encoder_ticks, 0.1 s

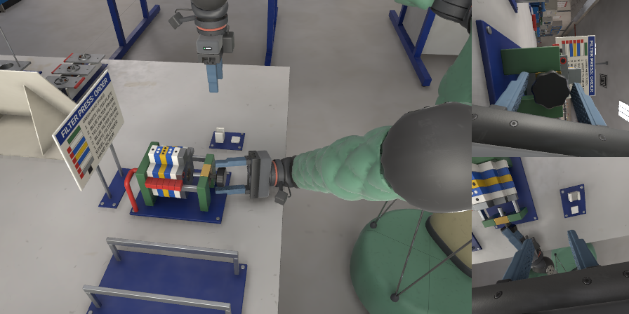R joints 104 49 -96 108 -81 91 -98, 750 -231 257, 0 0 -100, -41 -91 0, 51. L joints 99 6 -137 109 -9 -97 -150, 789 -94 75, 99 -13 10, -13 -26 96, 64. Torso joints 582. Camera 899 465 674, -19 -70 -68, -96 29 -3
3226,2611,953,3272,1127,3083,934,51,3169,2121,489,3284,1948,940,345,64,582

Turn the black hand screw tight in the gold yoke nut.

3227,2610,954,3271,1128,3084,934,51,3165,2136,505,3292,1953,959,367,64,581
